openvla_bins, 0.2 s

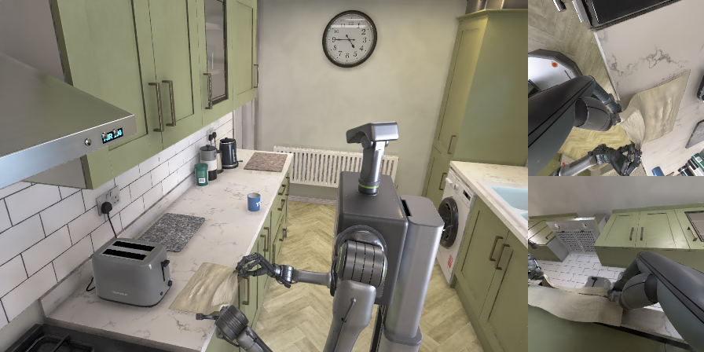R -98 417 1406, -88 25 -39, -14 -94 -30, 0, tips 18 51 148, 26 58 149, 7 62 151, -15 60 146, -33 60 130. L -148 484 1178, -12 -24 96, 9 -97 -23, 0, tips 16 -58 146, 26 -63 150, 3 -56 148, -15 -57 145, -33 -60 130. Camera 1828, 2 -93 -37

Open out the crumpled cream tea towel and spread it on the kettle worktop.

128 128 128 128 128 128 0 128 128 128 128 128 128 128 128 128 128 128 128 128 128 128 128 128 128 128 128 128 0 128 128 128 128 128 128 128 128 128 128 128 128 128 128 128
